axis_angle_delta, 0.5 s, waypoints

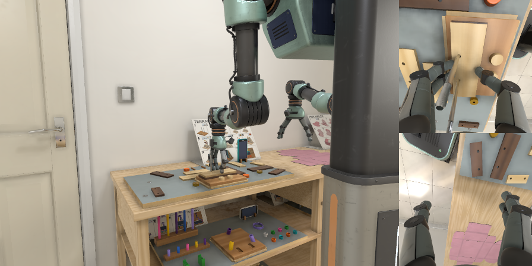R 467 -192 187, 0 0 -100, 87 50 0, 126, tips 0 -75 146, 12 74 147, -12 74 147. L 436 200 67, 1 0 -100, -96 -27 -1, 36, tips 0 26 145, 12 -27 146, -12 -27 146. Base. Camera -530 491 326, 97 -21 -10, -21 -98 -2

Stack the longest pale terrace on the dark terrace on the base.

right position: 0.0 0.0 0.0
left position: 0.0 0.0 0.0; rotation: -0.02 -0.98 0.18 0.1; gripper: 4.9; thumb: 0.0 0.7 0.0; index: 0.0 -0.5 0.0; middle: 0.0 -0.5 0.0
base: 0.0 0.0 0.0
